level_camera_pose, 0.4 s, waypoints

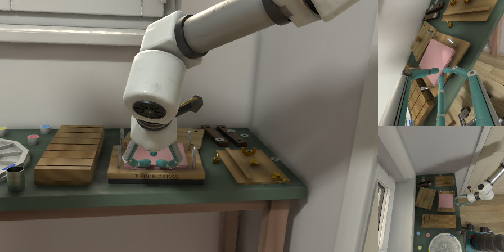R -55 324 796, -5 67 74, 4 74 -67, 13, tips 0 -13 199, 11 6 199, -11 6 199. Base. Camera 380, 2 30 95, 100 -5 0
R486581449495567574504574433013t500500500i500500500m500500500 B500500500

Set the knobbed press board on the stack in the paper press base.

R486580447495567574504574433013m499500500
